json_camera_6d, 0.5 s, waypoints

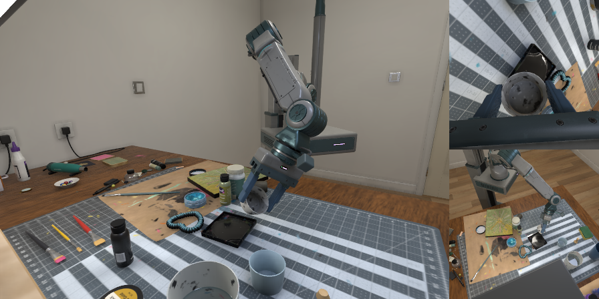R 76 125 539, -46 86 20, -86 -38 -34, 66. Camera 344, -5 -97 -25
{"arm": {"position": [0.076, 0.125, 0.539], "rotation": [0.219, 0.326, -0.920, -0.858, -0.385, -0.340], "gripper": 0.066}}

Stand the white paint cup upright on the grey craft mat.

{"arm": {"position": [0.202, 0.139, 0.521], "rotation": [0.049, -0.170, -0.984, -0.981, -0.192, -0.016], "gripper": 0.061}}
